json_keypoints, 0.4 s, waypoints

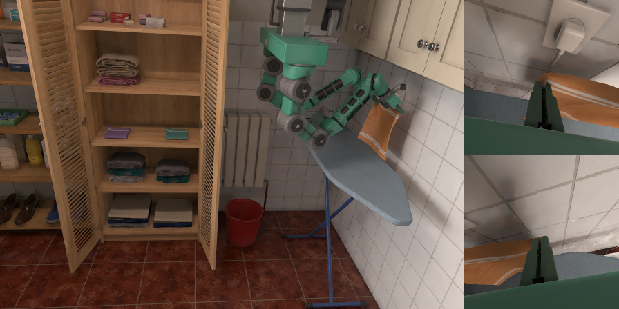R 590 -143 1181, 78 -1 -63, -1 -100 0, 2. L 591 95 1154, 78 0 -63, -1 -100 0, 4. Base. Camera -448 -1680 1705, 11 89 -44, 99 -9 6
{"right": {"points": [497.0, -142.1, 1256.0, 590.5, -132.1, 1180.6, 590.3, -154.4, 1180.6]}, "left": {"points": [498.0, 94.9, 1229.8, 591.2, 82.7, 1154.3, 591.3, 106.3, 1154.4]}, "base": [0.0, 0.0, 0.000]}

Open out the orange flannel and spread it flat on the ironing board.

{"right": {"points": [498.9, -141.4, 1256.1, 592.9, -131.5, 1181.6, 592.9, -151.5, 1181.5]}, "left": {"points": [498.3, 96.1, 1229.2, 592.4, 86.6, 1154.6, 592.3, 106.6, 1154.7]}, "base": [0.1, 0.0, 0.000]}
